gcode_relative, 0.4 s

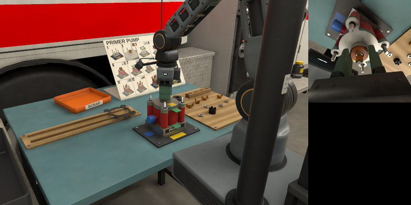R 401 81 138, 0 0 -100, 79 -62 0, 37. Base. Camera -316 539 466, 80 -46 -39, -49 -87 1

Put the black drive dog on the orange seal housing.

G91 G1 X0.1 Y0.1 Z4.5 A0.0 B0.0 C0.0 S49.0
